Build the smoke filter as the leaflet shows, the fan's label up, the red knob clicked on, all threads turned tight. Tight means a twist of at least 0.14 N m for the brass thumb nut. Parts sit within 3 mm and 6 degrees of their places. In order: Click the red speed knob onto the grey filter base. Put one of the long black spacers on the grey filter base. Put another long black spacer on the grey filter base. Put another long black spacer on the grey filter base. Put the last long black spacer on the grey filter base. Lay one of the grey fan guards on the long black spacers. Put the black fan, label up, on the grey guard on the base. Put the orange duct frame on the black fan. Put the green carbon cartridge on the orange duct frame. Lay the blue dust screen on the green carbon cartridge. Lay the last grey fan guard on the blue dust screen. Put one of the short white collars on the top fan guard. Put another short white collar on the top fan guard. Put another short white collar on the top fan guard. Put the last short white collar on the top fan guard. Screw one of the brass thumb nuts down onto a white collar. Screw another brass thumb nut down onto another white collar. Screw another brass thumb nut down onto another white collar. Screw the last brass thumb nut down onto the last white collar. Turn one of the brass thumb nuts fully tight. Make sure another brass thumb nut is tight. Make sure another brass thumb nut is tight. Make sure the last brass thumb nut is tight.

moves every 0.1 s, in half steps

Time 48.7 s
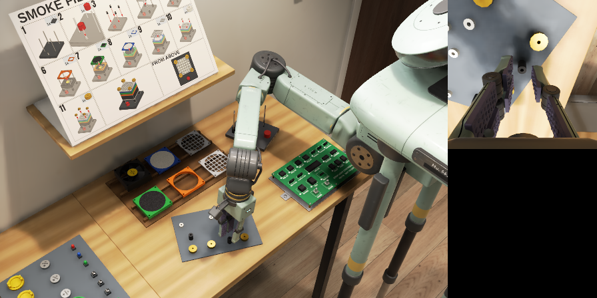C546 R511781451491599492569501428023e534721544

R497526497507500495500
R499514498509500492500
R497506499510500489500
R499504498509500490500
R498506501506500493500
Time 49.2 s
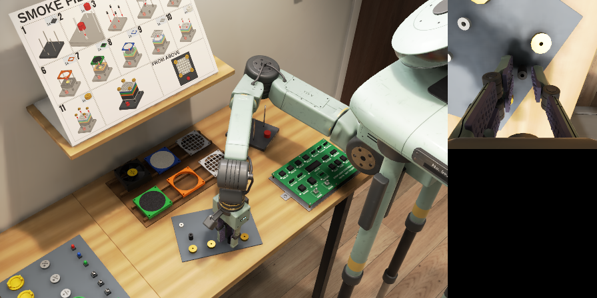C546 R510785450498600499569501428023e530721539

hold
hold
hold
R500500500500500500484
hold
hold
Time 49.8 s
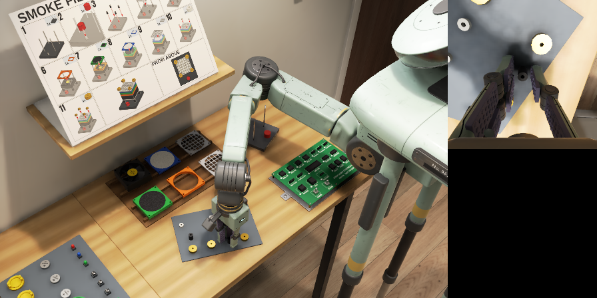C546 R510785450500600500569500428018e529721538

hold
hold
hold
R502498499499502503500
R502494499496500506497
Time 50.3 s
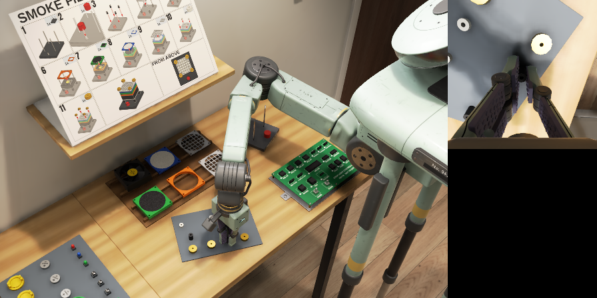C546 R510785450499600500569500428008e529721538

R503492501490500511500
R502492504484500518500
R505476507486500517500
R508442508e523484523
R516428517500500500500e520476515
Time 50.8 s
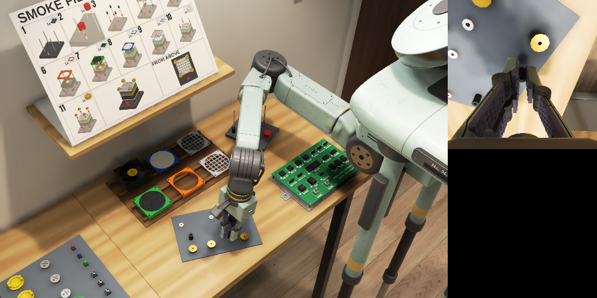C546 R511781451488599491569502428007e536720546

R529440536504500494500e527478521
R539456559510500487500
R543468579514500481500
R537472595514500483500
R526474604509500490500
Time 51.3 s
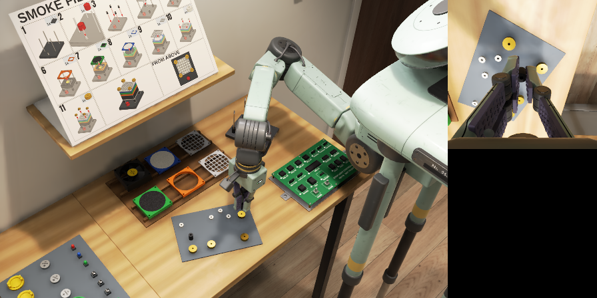C546 R520767468497600498569501428007e547715555

R520474611504500494500
R517474615e610498563
R520474611e616488552
R530474609e629474542
R540474607e637476534
